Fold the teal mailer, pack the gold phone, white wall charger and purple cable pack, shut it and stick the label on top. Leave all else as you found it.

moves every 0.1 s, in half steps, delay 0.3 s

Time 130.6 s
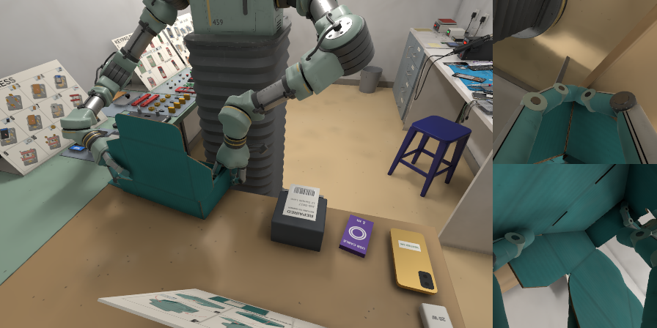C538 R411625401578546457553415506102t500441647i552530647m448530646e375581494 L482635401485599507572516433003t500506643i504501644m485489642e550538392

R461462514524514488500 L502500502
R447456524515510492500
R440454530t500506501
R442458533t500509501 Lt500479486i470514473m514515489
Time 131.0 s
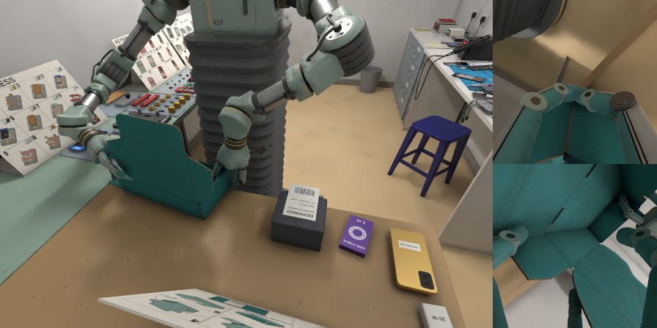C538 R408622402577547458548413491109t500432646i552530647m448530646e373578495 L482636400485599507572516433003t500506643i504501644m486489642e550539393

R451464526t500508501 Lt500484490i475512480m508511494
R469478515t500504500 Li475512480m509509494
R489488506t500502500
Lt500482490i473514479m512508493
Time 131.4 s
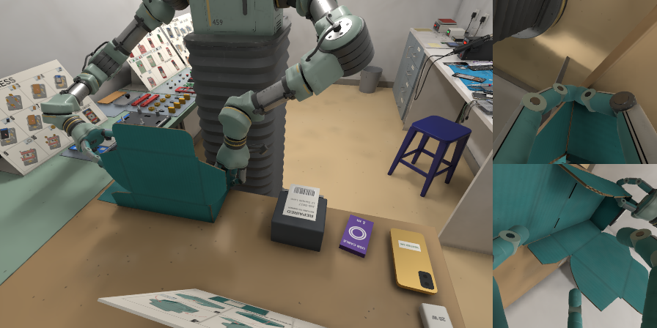C538 R397614407577547458546412485106t500437647i552530647m448530646e366572499 L482636401485599507572516433003t500506644i505499645m484492643e550539393

hold
R504498503 Lt500482489
R505494507t500505500i496498500m505497500 Lt500482489i472516478m513509493
R509488516501500504500e488488510 Lm513509492
R515484521503502507500i496498500m505497500 Lt500481489
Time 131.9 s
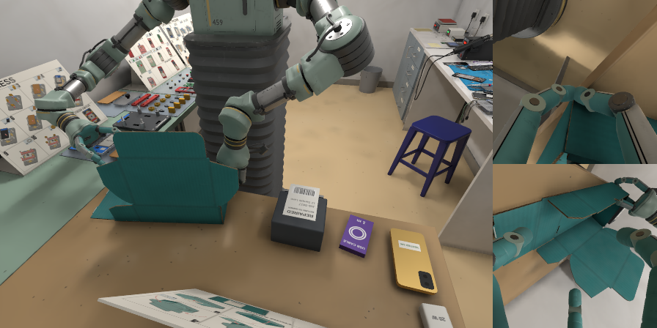C538 R394613408577547458546412485104t500440647i552530647m448530646e365570501 L482636400485599507572516433004t500505644i505497646m483492643e550539393

R518482525505502509500t500502500i496498500m505497500 Li471517477m514510492
R520480526505502509500t500502500i496498500m505497500 Lt500481488
R518480525505502509500t500502500i496497500m505497500 Lt500481488i471518476
R520482524505502509500t500503500i496497500m504497500 Li470518476m515510491
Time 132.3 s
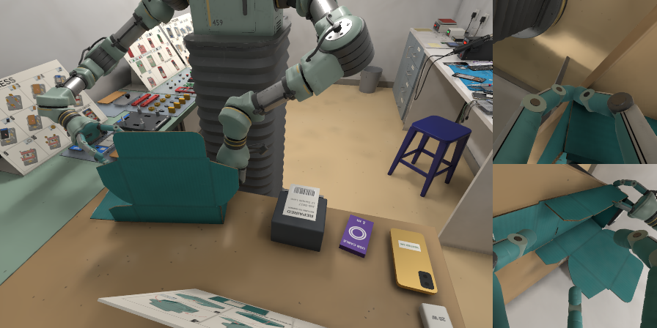C538 R395611410576549458548413484095t500444647i548528647m453528646e363568503 L482636400485599507572516433004t500505645i505497647m483492643e550539393

R525482522505502509500t500504500i496497500m504497500 Lt500480488
R529478521505502509500t500504500i496498500m504497500
R531478521505502509500t500505500i496498500m504498500 Li470518475m515511491
R531478523505502509500t500505500i496498500m504498500 Lt500480487
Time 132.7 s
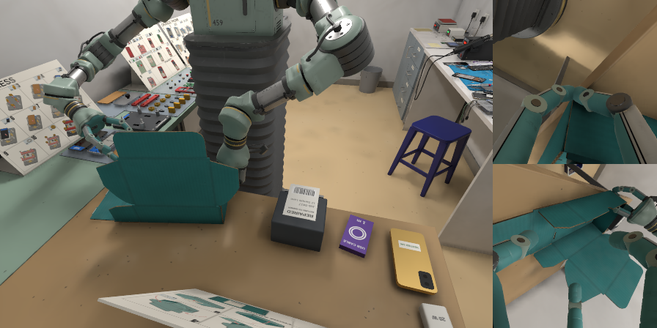C538 R398609415572555458552417481085t500447647i544525647m458524646e360564509 L482636400485599507572516433004t500505645i505497648m483492643e550539393

R531480523504500511500t500505500i496498500m504498500
R532482516503500509500t500505500i496497500m504498500
R535488500501500506500t500505500i495497500m504498500
R537494488t500505500i495497500m504498500
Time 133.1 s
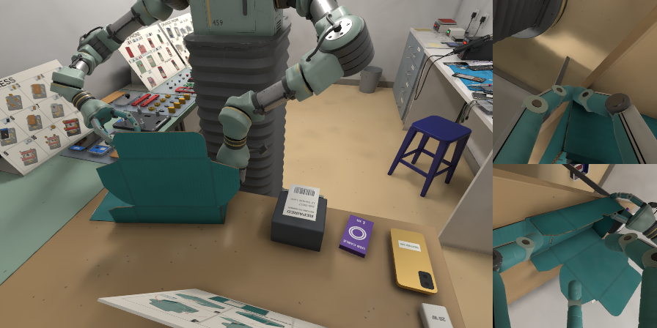C538 R403605419568561459557421477074t500453647i539523647m463521646e357559513 L482636400485599507572516433004t500504646i505496648m483492644e550539393

R540498482502500502500t500505500i495497500m504498500
R540498482502500502500t500505500i495497500m504498500
R540496482t500505500i495497500m504498500
R538498482500500502500t500505500i495497500m504498500
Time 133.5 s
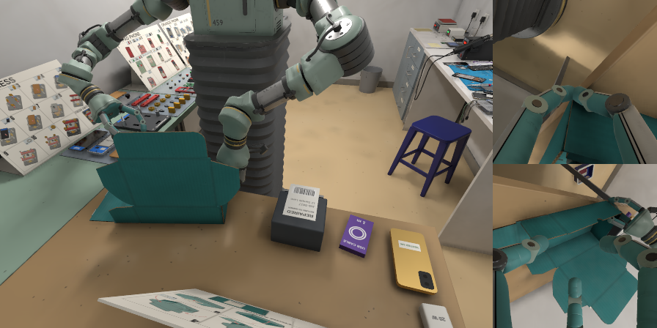C538 R409603419565564460560424476063t500459647i534519647m467519646e357558512 L482636400485599507572516433004t500504646i505496648m483492644e550539393

R538498482499500504500t500505500i495497500m504498500
R540500482t500505500i495497500m504498500
R540498480t500505500i495497500m504498500
R538498480t500505500i495497500m504497500
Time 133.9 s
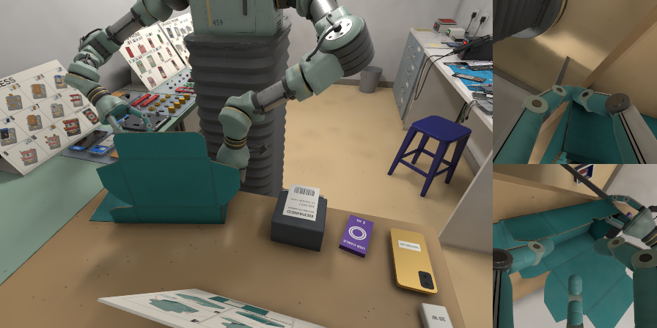C538 R416603415565565460561425476050t500465647i528516647m472517646e359561507 L482636400485599507572516433004t500504646i505496648m483492644e550539393

R538498482502500502500t500505500i495497500m504497500
R538498482t500505500i495497500m504497500
R538498480500498502500t500505500i495497500m504498500
R538500480500498502500t500505500i495497500m504498500
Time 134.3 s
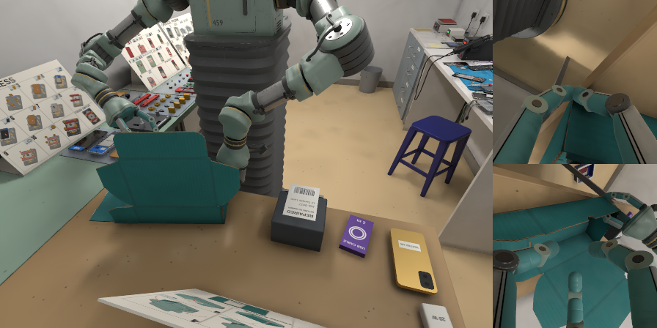C538 R422604412564566460562426476039t500471647i523513647m476514646e361565501 L482636400485599507572516433004t500504646i505496648m483492644e550539393

R538500480t500505500i495497500m504498500
R538500482500500502500t500505500i495497499m504498500
R538498482499500504500t500505500i495497499m504498500
R536498482t500505500i495497500m504498500
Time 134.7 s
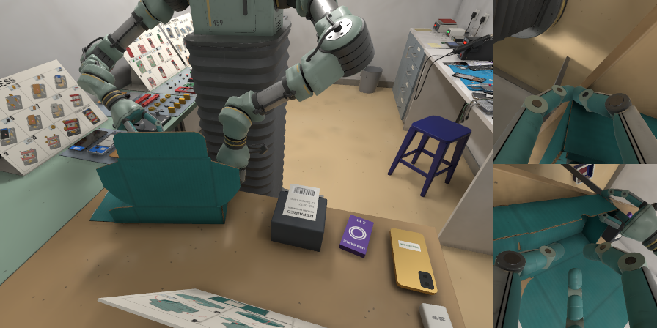C538 R430604407563567461564427476025t500478647i516509647m481511646e364567495 L482636400485599507572516433004t500504646i505496648m483492644e550539393

R533498483t500505500i496498500m504497500
R529498485t500505500i496498500m504497500
R529498487500500502500t500505500i495497500m504497500
R527498486t500505500m504498500
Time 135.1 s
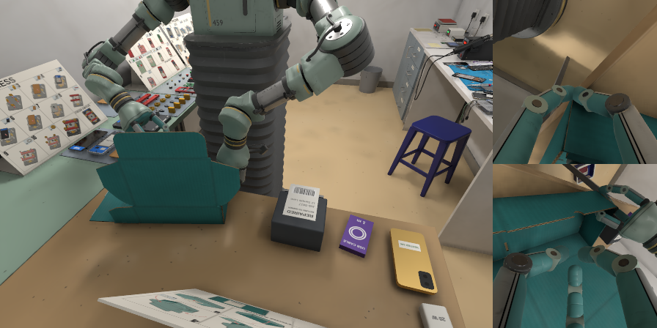C538 R437604404562568461565428476013t500484647i511506647m486509647e367570489 L482636400485599507572516433004t500504646i505496648m483492644e550539393

R529498487t500505500i496498500m505498500
R522498490t500505500m505498500
R515498496m505497500
Rt500505497i494496496m505497497 L502498502
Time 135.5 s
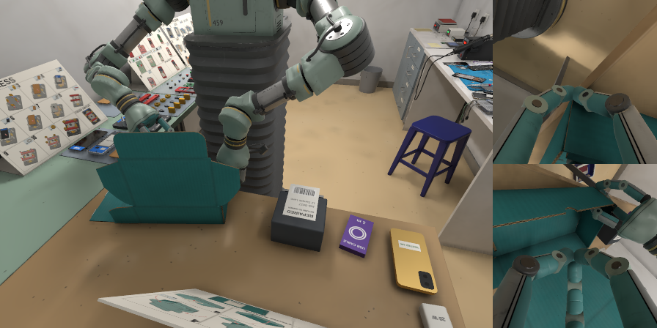C538 R442605400562569461565428476002t500490647i506503647m490505647e371571484 L482636400485599507572516433004t500504646i505496648m483492644e550539393

Rt500506497m506496496
Ri493496496
R505498497500498502500i493496496
R524500476500486502500
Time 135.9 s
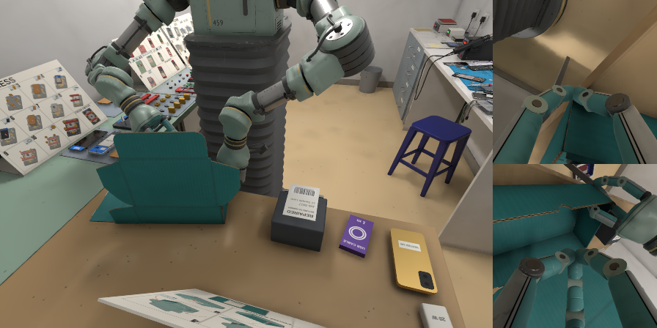C538 R445605399561569461566428476000t500493647i506504648m493504648e372572482 L482636400485599507572516433004t500504646i505496648m483492644e550539393

R549502450498470502500
R574504425496458499500
R585506415494452497500
R593508418493456495500i494496496
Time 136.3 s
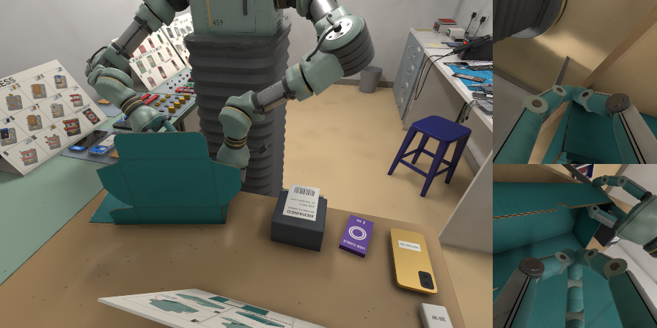C538 R447605396563569465567429480000t500493647i505504648m493504647e373572479 L482636401485599507572516433004t500504646i504496648m483492644e550539393

R595510431493464495500
R599516456495480495500t500505497 Lt500479486i469520472m517511489
R595520476496492497500 Lt500477483i466521468m520513486
R573530490 Lt500480487i470519474m515510490
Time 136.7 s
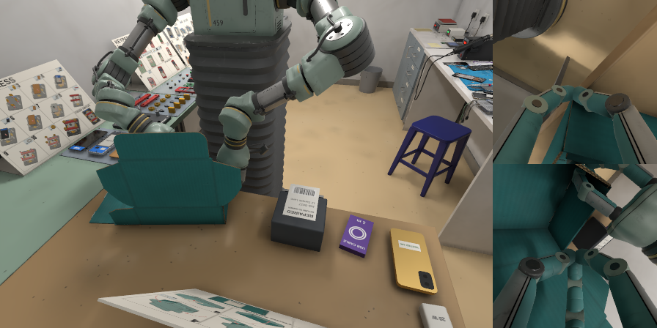C538 R464607381573566483568426503000t500493647i506504648m493504647e389571458 L482636400485599507572516433004t500504646i504496648m483492644e550539393

R545534498t500504498i494497497 Lm515510491
R520536501
R506530501
R500524502
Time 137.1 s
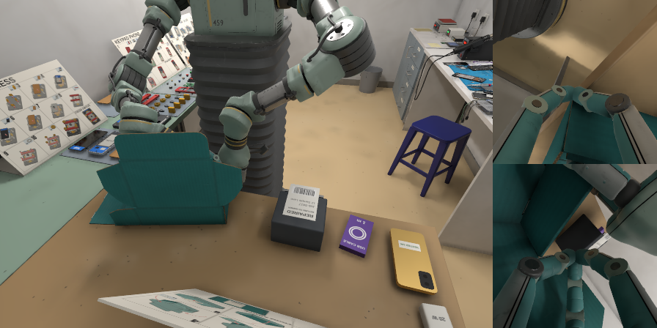C538 R480612376575565486566425509000t500493647i506504647m493504647e405573448 L482636400485599507572516433004t500504645i504496648m483492644e550539392

R498520502
R499518504
R499520504t500513492i482489486m518489487
R499522504t500521484i470482472m529481473
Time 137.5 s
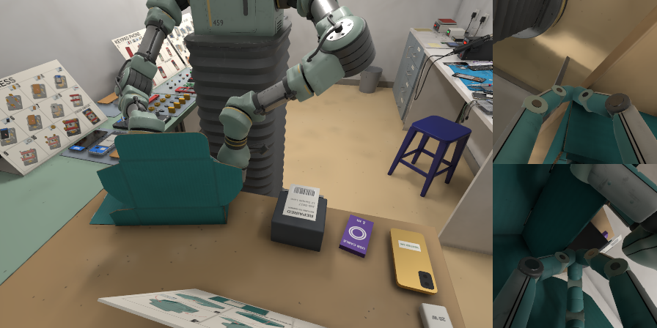C538 R482618375575565486566425509000t500494647i506504648m493504647e409575449 L482636400485599507572516433004t500504645i504496648m483492644e550539393

R499524504t500524480i465478463m534478465 Lm516511490
R499522504t500522481i467478464
Rt500519483i467478465m533478466
Rt500518484i468478465m533479466 Lt500478486i468520472m518511489
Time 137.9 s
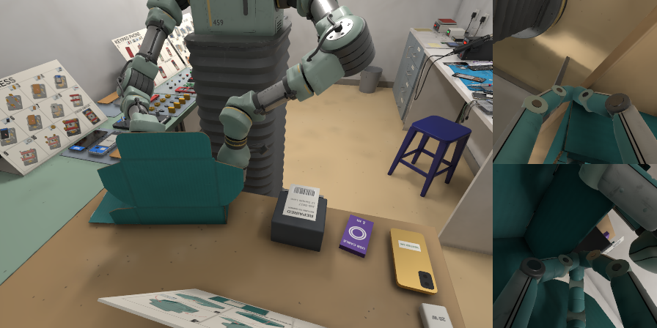C538 R482620375575564485566425509000t500499643i504507647m494506647e410576449 L482636400485599507572516433004t500504645i504496648m483492644e550539393

Rt500517485i468478466m532478467 Lt500476483i466522468m521513486
Rt500516485i469479466m531478467 Lt500473481i463523463m524515483
Ri470479466m530478467 Lt500472479i462524461m526515481
Rt500515485i471479467m530479468
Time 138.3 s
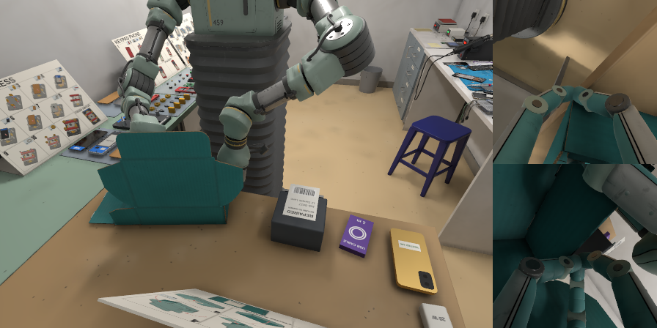C538 R481620375575564485566425509000t500501641i504508646m494507646e411576449 L482636400485599507572516433004t500504646i504496648m483492644e550539393

Rt500515486i471479468m529479469
Ri472479470m528479470 Lt500474482i465523465m523514484
Rt500515487i473480470m527479470 Lt500480487i470520474m516510490
Rm527479471
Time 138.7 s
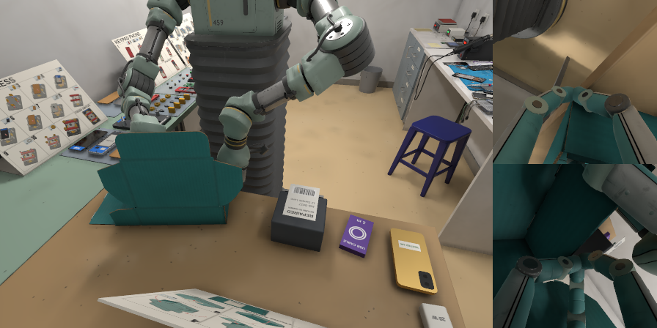C538 R482620375575564485566425509000t500500639i504508644m494506644e411576449 L482636400485599507572516433003t500504645i503495648m483492644e550539393

Rm526480472
Ri473480471 Li470520474
Ri473480472
Rm526480473
Rt500514488m526481473
Ri472480472m527481473
hold
Ri472481472
hold
Rm526480473
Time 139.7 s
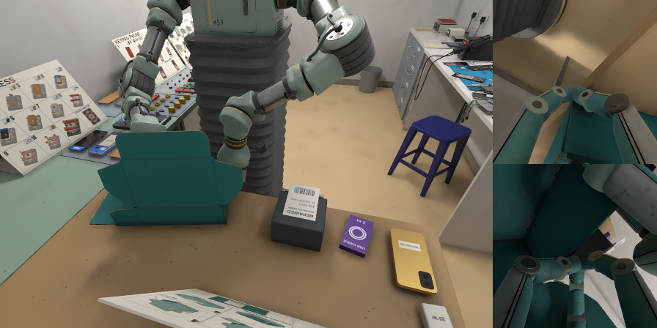C538 R482621375575564485566425509000t500500637i503508643m493506643e411577449 L482636400485599507572516433004t500504646i504495648m483492644e550539393

Ri473480472
hold
hold
hold
hold
hold
Rm526479473
hold
Ri472481473
Rm526480473
hold
hold
hold
hold
hold
Rm526479473
hold
hold
hold
Ri471481473
Rm526480473
hold
Ri472481473
Rm526479473
hold
Ri473480472
hold
hold
Rm526480473
hold
Ri472481472
Ri472481473m526481474
hold
hold
Rm526480473
hold
hold
hold
hold
Rm526479473
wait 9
Ri471481473
hold
hold
Ri472481473m526478473
hold
Rm526479473
hold
Rt500514488m526480473
hold
hold
hold
Ri473480472
hold
hold
hold
hold
hold
hold
Ri473481473m526479473
hold
Ri472481473
hold
hold
hold
Ri473480473
hold
Rm526480473
hold
hold
Rm526481474
R497516506i472481473
R497518506
R497520506
R497522506i473480473
Rm526480473
Lt500478486i469521472m518511489
Ri474479472 Lt500476483i466523467m522513485
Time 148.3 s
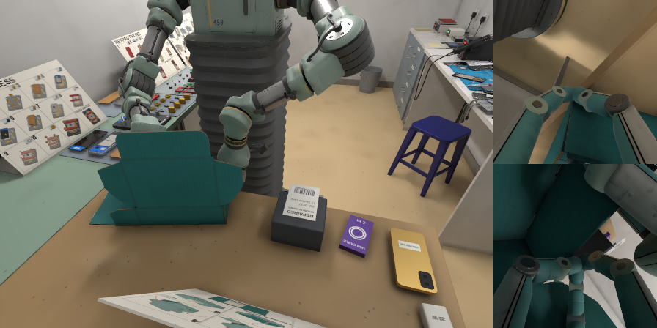C538 R482621375575564485566425509000t500501637i503508643m493506642e411577449 L482636400485599507572516433004t500504646i504495648m482492644e550539393

Lt500473480i464524462m525515482
Lt500472479i463525460m526516481
hold
Rm526479473 Lt500475481i465522464m529515480
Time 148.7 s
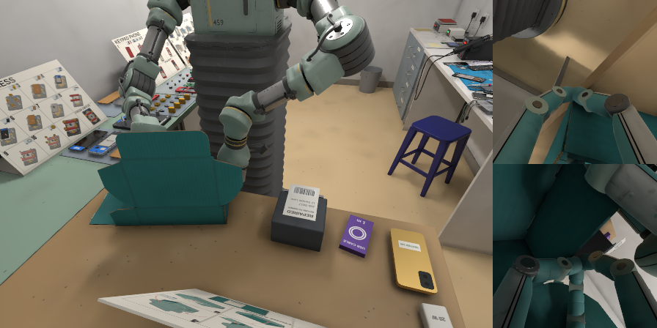C538 R482621375575564485566425509000t500501636i503508643m493506642e411577449 L482636400485599507572516433003t500504646i503495648m483492644e550539393

Ri474478472 Li467524463m531513479
hold
Li470526464
Ri474479472
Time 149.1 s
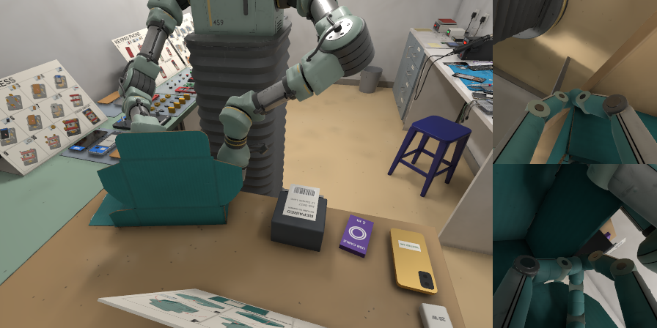C538 R482621375575564485566425509000t500501636i503508643m493506642e411577449 L482636401485599507572516433003t500500644i496494646m479494644e550539393

Lt500479483
hold
hold
hold
Ri473480473m526479473
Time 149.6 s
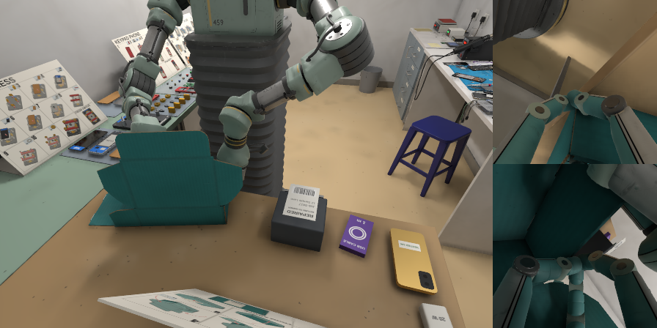C538 R482621375575564485566425509000t500501636i503508643m493506642e411577449 L482636402484598508572517433007t500498643i493491645m479496644e550539393

hold
hold
hold
hold
hold
Ri474479472m526478473
hold
hold
Ri474479473
Rt500514489i474480473
hold
Ri473480473
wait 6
Ri473481473
hold
hold
Ri472481473
hold
Ri473480473
hold
hold
R499500508502498502500 Li472526466m530513480
R501476508502496502500 Lt500485488i477522473m526511484
R494450509502494502500t500513490i475482476m524480476 Lt500505498i497510491m513503495
R482430509498494500500t500509494i481486485m519485485 Lt500523504i524495503m499491503
R436438516495492503500t500483506i509503506m490503505 Lt500528505i531491505m495487505
R393454522493492505500 Lt500528505i530488507m494485505
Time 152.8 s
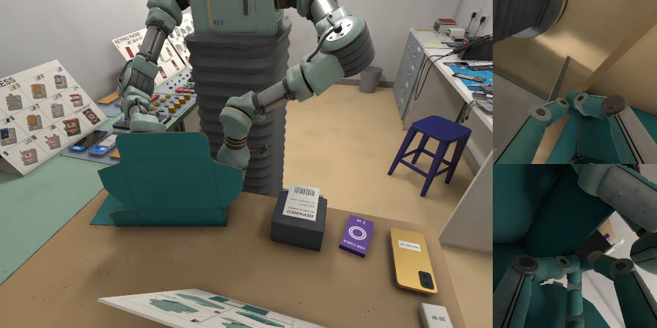C538 R482619375575565487567426510000t500498638i503507643m492503642e411576448 L482636400484598507572517433009t500497642i488492642m479502642e550539393

R364466524492492509500t500485505i506503505m492504504 Li519496503m494489503
R360472525490490510500t500491502i501499502m497502502 Lt500504500i509501501m500494501
R364478526483482515500i497497500m501501500 L498490500497496495500t500499500m502498500
R367486530478476521500t500492501i496496499m503500500 L496480499495492491500t500498500
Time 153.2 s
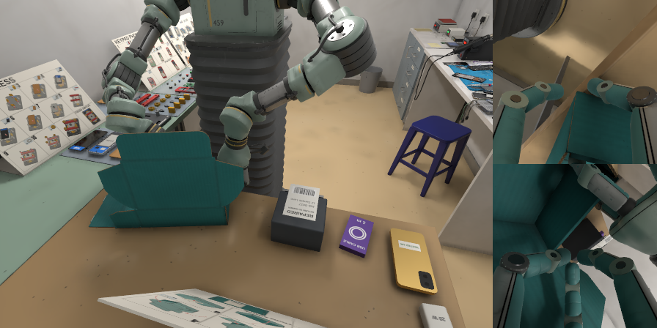C538 R468609378573567488568428515013t500484643i509508648m485505646e400571450 L482636400484598507572516433038t500528647i518484646m474489647e550539392

R369492532474470524500t500493501m504500500 L494460499492484486500
R369494532471468528500t500494501i498498499m504499500 L496444499491476484500t500499500m501500499
R369496532471464528500t500495501i498498499m504498500 L496424499491466484500
R371494533471464528500m504498499 L496416497494458487500
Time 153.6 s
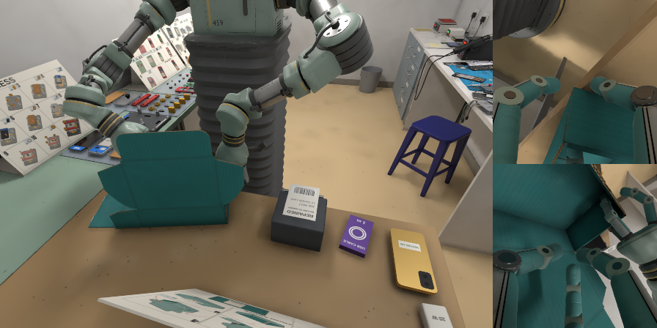C538 R441606383567573488573439531017t500474645i507506648m486506647e385566457 L482633400488599505575512435041t500529647i524486647m475486647e548537392

R381496531475466526500t500497500m505498499 L495424483496446489500
R398496525480472523500t500498500m505498499 L494442462497436493500
R438498516489482516500i499499499m504498500 L495464448498434498500
Rt500499500i498499499m501500499 L495482444500440500500
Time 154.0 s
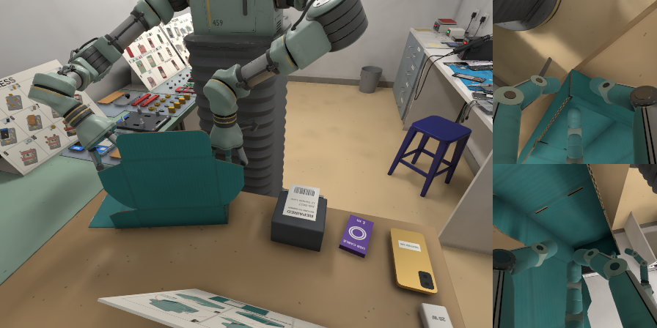C538 R415605389556582487571461558016t500469646i505504647m490505647e374561465 L481620399497600498589502454040t500528647i524486647m476486646e542525390

R500498502500498502500t500511497i484492489m514493490 L498492461500460500500
Rt500523491i471485476m527486478
R504496503t500528486i465482465m533483468
Rt500519490i467487468m533486470
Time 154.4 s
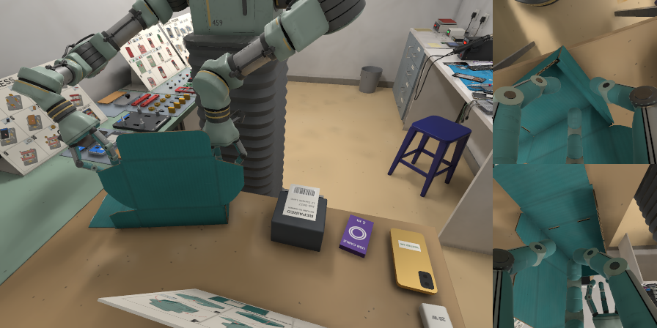C538 R404606391550586487567471568015t500467646i505503647m492503647e370559470 L479614389500600496600499494040t500528647i524486647m476486646e539517390

Rt500511495i470490473m530490475
Rt500504499i477493482m524494483
Rt500498501i484497489m517498490
Rt500492503i492501495m509502496
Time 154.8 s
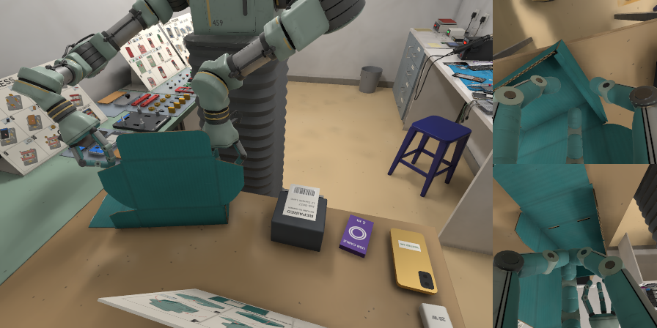C538 R404605391550586487567471568003t500485640i503494644m494495643e370559470 L479613388501600496600499498040t500528647i524486647m476486646e539517390

R504496501t500487504i500506500m501506501
Rm500505501
Rt500505498i486497491m513496491
Rt500521491i474487477m525487478
Rt500525488i470485469m530485470
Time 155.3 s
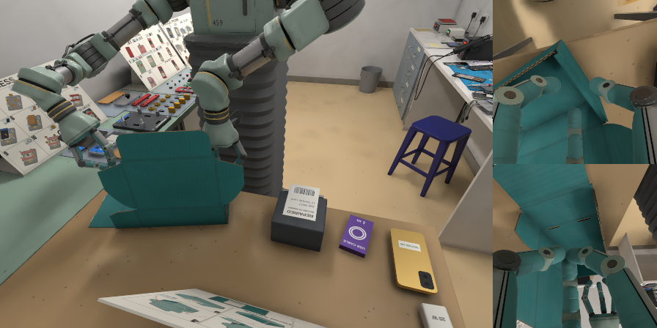C538 R404606391550586487567471568008t500476643i505496644m493498644e370559470 L479613388501600496600499498040t500528647i524486647m476486646e539517390

Rt500516492i472489472m528489473
Rt500508496i478493481m521493482
Rt500502499i485497489m514497490
Rt500495502i493501496m507501497
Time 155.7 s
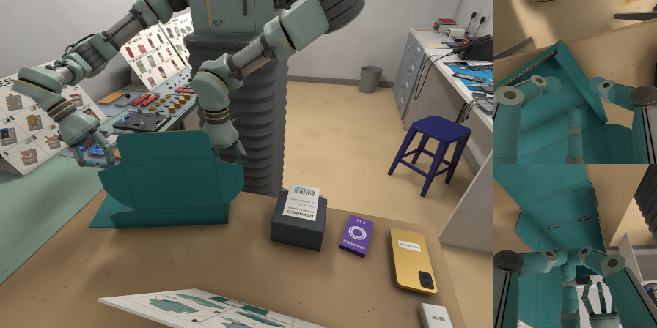C538 R404605391550586487567471568005t500484640i504494642m494494641e370559469 L479613388501600496600499498040t500528647i524486647m476486646e539517390

Rt500489504i501505502m500505502
Rt500488504i503506503m497506503
Rt500501500i492499496m507500496
Rt500517493i479490482m520490483
Rt500526487i472485471m528485472
Rt500518490i474489474m526489475
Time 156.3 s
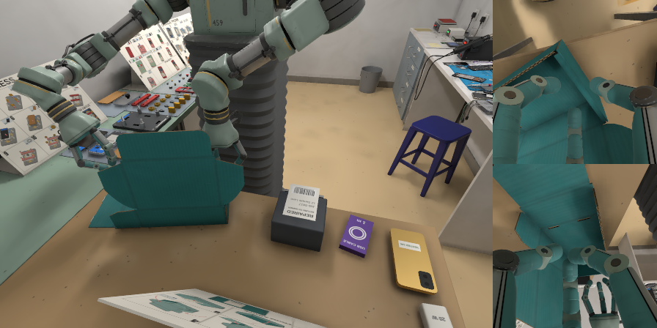C538 R404605391550586487567471568011t500473644i506498644m492498643e370559469 L479613388501600496600499498040t500528647i524486647m476486646e539517390

Rt500510495i479493482m521493483
Rt500503499i485497490m514497491
Rt500497501i492500496m508501497
Rt500491503i499504502m501505502
Rt500489503i503507504m497507504
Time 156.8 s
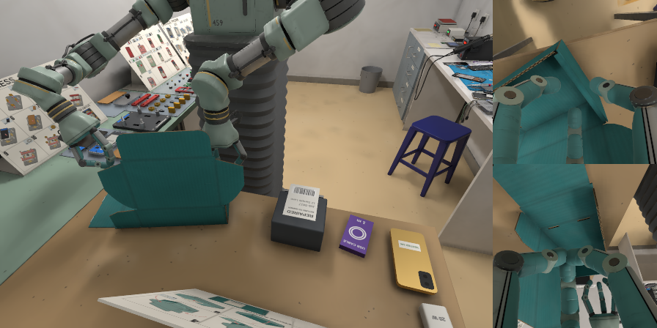C538 R404605391550586487567471568006t500483641i504493640m494494639e370559469 L479613388501600496600499498040t500528647i524486647m476486646e539517390

Rt500496502i497502500m503502500
Rt500512495i483492486m517492487
Rt500525488i472485472m527485473
Rt500521489i474488473
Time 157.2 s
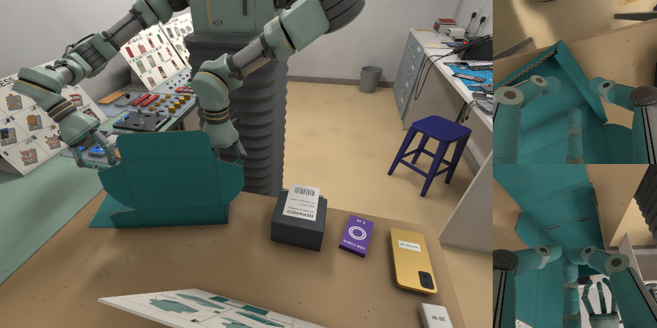C538 R404605391550586487567471568012t500473644i507498643m492499643e370559470 L479613388501600496600499498040t500528647i524486647m476486646e539517390

Rt500513493i477492479m522492480
Rt500506497i483495488m516496489
Rt500499500i489499494m510500495
Rt500493502i496503500m503504501
Rt500488504i503507505m497507505
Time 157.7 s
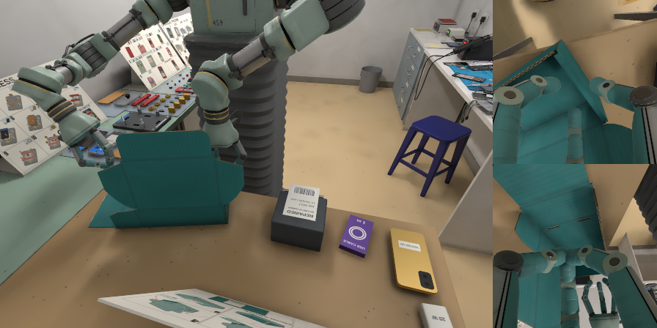C538 R404605391550586487567471568007t500483641i504493639m495493639e370559470 L479613388501600496600499498040t500528647i524486647m476486646e539517390

hold
Rt500507498i488496492m511496493
Rt500522490i474487477m525487478
Rt500525487i471485471m528485472
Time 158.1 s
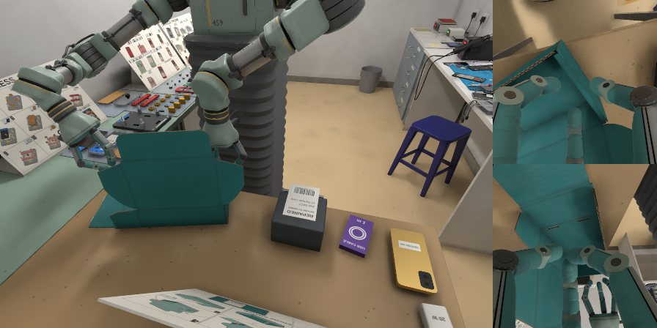C538 R404605391550586487567471568012t500473644i507497643m492498643e370559469 L479613388501600496600499498040t500528647i524486647m476486646e539517390

Rt500516492i474490475m526490476
Rt500508496i480494483m520494484
Rt500502499i486497491m513498492
Rt500496501i493501497m506502498
Rt500490504i500505503m499506503
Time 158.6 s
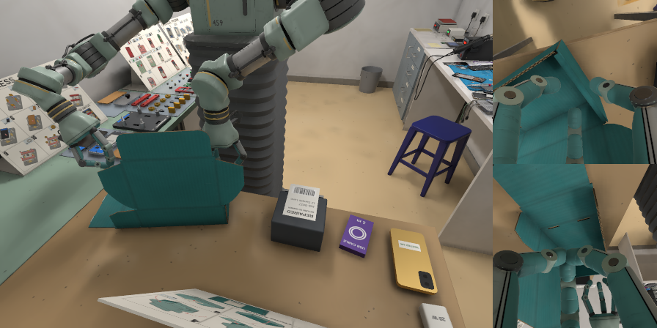C538 R404605391550586487567471568007t500483641i504493640m494493640e370559469 L479613388501600496600499498040t500528647i524486647m476486646e539517390

Rt500489504i503507504m497507504
Rt500498501i495501498m505501498
Rt500515493i482491484m518491485
Rt500526486i472485470m528485471
Rt500520490i474488474m526488475
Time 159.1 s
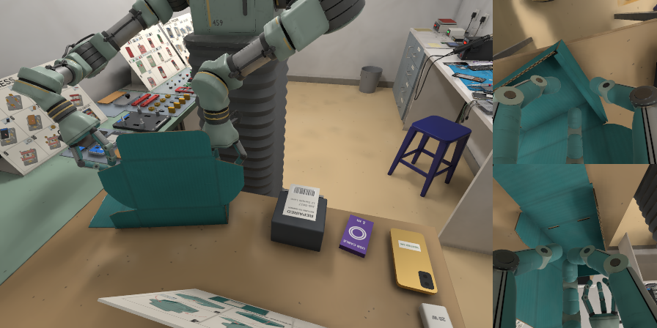C538 R404605391550586487567471568012t500473645i506497643m492499643e370559469 L479613388501600496600499498040t500528647i524486647m476486646e539517390

Rt500512494i478492481m522493482
Rt500505498i483496489m516496490
Rt500499500i490500495m509500496
Rt500493503i497503501m503504502
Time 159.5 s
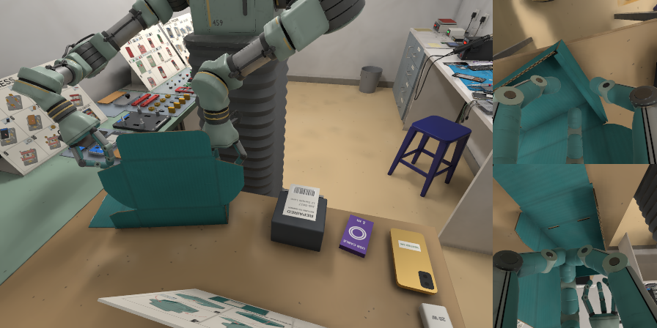C538 R404605391550586487567471568007t500483641i504492639m495493638e370559469 L479613388501600496600499498040t500528647i524486647m476486646e539517390

Rt500488504i503507505m497507505
hold
Rt500507497i488496491m511496492
Rt500522490i474487477m525487478
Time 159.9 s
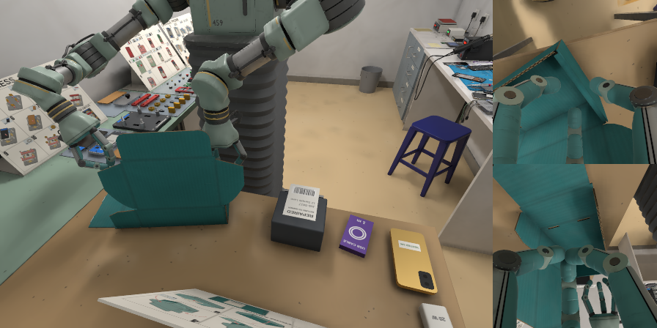C538 R404605391550586487567471568009t500478643i506494642m493496641e370559469 L479613388501600496600499498040t500528647i524486647m476486646e539517390

Rt500526487i471485471m528485472
Rt500516492i474490476m526490476
Rt500508496i480494484m520494485
Rt500505498i485494488m515494489 L502502502
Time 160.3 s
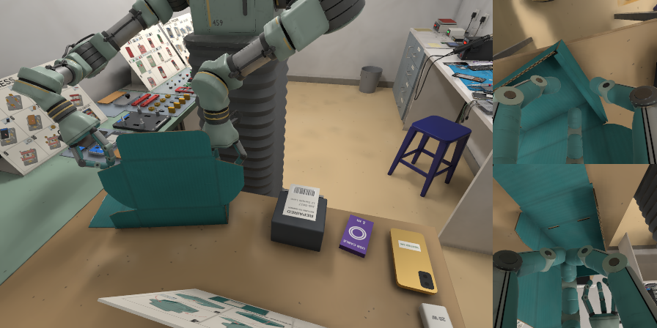C538 R404605391550586487567471568007t500482641i504493640m494495640e370559469 L479613388501600496600499498040t500528647i524486647m476486646e539517390

Rt500500499i494499494m506499495 L502520502504496501500
Rt500492503i513510504m487510504 L502540502506494501500
Rt500486505i528519507m473518507 L502550500506494501500
Ri528518507m473518507 L504552501
Rt500494502i517514503m484513503 L504546503
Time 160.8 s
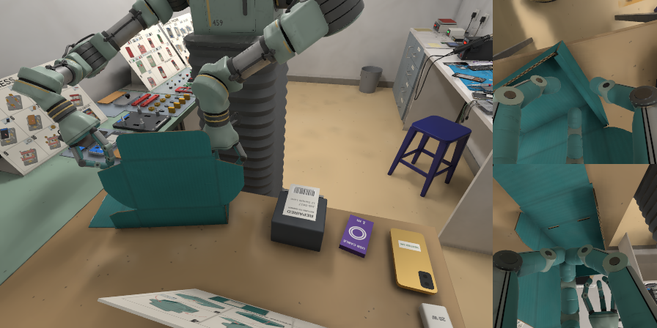C538 R404605391550586487567471568008t500481642i506493640m494494640e370559469 L479616388501600498600499499040t500528647i524486647m476486646e539518390

Ri505508501m496507501 L504538503
Ri499504500m501503500 L502522502
Rt500501500i497501500m502501500
Rm502500500
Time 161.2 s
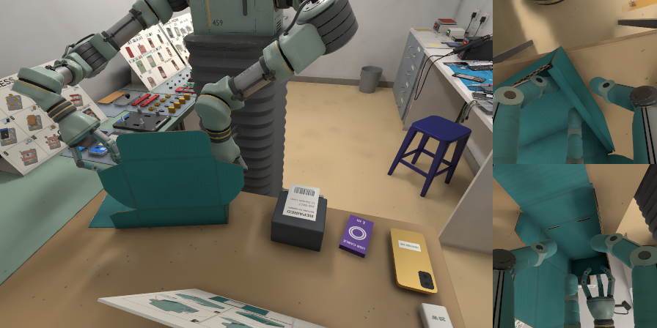C538 R404606391550586487567471568050t500468646i532512647m468513647e370559469 L479626388501600500600499501040t500528647i524486647m476486646e538526390

Ri498500500m502500500
Ri498500500m502500500
Rm502500500 Lt500495500i495503500m504502500
hold
Rt500501500i499500500 Lt500495500i495503500m504502500
Ri499500500m501500500 Lt500495500i495503500m504503500
